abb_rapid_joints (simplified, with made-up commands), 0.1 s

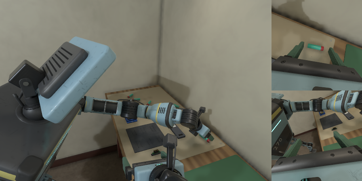R joints 97 30 -36 100 -63 88 -33, 465 -64 247, -29 82 -49, 96 27 -10, 110. L joints 103 15 -56 51 21 -76 -121, 797 261 50, 59 34 -73, 49 -87 -1, 84. Torso joints 329. Base. Camera 455 -368 623, -4 90 -44, 100 3 -2
T_ROB_R: MoveAbsJ [97.2,30.4,-36.4,100.1,-62.5,88.2,-32.7], v10, fine, tool0;
T_ROB_R: g_MoveTo 110.0;
T_ROB_L: MoveAbsJ [103.3,14.9,-56.2,51.4,21.0,-76.2,-121.1], v10, fine, tool0;
T_ROB_L: g_MoveTo 84.0;
Set_torso [329.3];
Set_base [0.0,0.0,0.0];

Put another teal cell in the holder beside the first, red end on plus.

T_ROB_L: MoveAbsJ [102.7,14.9,-56.1,51.2,20.8,-75.2,-120.6], v30, fine, tool0;
Set_base [0.0,-0.1,0.0];
